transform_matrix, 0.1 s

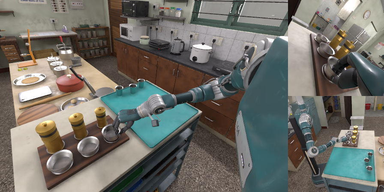R 481 -124 54, 32 24 -92, 76 52 40, 0, tips 16 39 125, 24 56 125, 7 54 126, -10 42 56, -22 42 51. Base. Camera 207 234 559, 33 -76 -56, -90 -43 5
matrix: -0.570 0.757 0.321 0.481 0.822 0.518 0.237 -0.124 0.013 0.398 -0.917 0.054; gripper: 0.000; thumb: 0.016 0.039 0.125; index: 0.024 0.056 0.125; middle: 0.007 0.054 0.126; ring: -0.010 0.042 0.056; little: -0.022 0.042 0.051
base: 0.000 0.000 0.000

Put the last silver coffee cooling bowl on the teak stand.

matrix: -0.569 0.757 0.320 0.480 0.822 0.518 0.237 -0.123 0.013 0.398 -0.917 0.043; thumb: 0.016 0.050 0.121; index: 0.023 0.050 0.124; middle: 0.006 0.047 0.123; little: -0.022 0.042 0.050
